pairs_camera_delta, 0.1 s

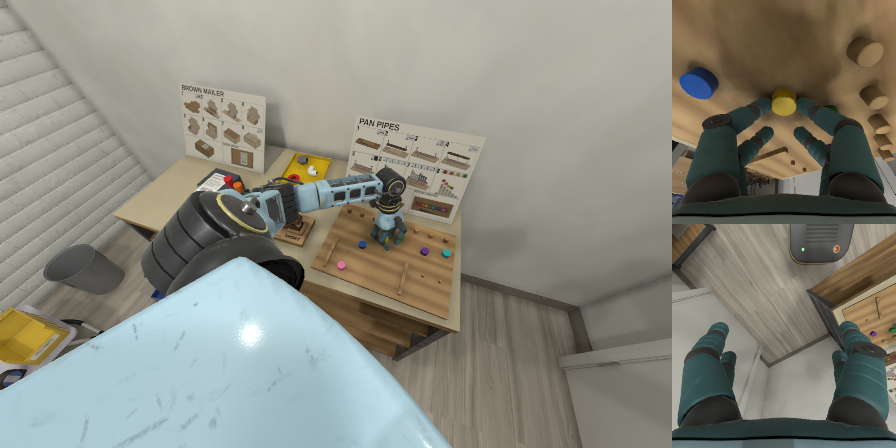R 408 225 145, 0 61 80, -61 -63 48, 112, tips 19 -66 131, 19 66 131, -19 66 131, -19 -66 131. L 175 57 746, 14 76 63, 86 -41 31, 23, tips 19 20 131, 19 -20 131, -19 -20 131, -19 19 131. Base. Head 52 53. Camera 659, 0 -61 -80

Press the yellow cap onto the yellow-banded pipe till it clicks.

R: position x=+0 y=+0 z=+0 | L: position x=+1 y=+0 z=+1 grip=-16 thumb thumb_x=+0 thumb_y=-4 thumb_z=-1 index index_x=+0 index_y=+5 index_z=-2 middle middle_x=+0 middle_y=+6 middle_z=-2 ring ring_x=+0 ring_y=-6 ring_z=-2 | base forward=+0 left=+0 turn_left=+0.0 | head pan=-0.1 tilt=+0.0
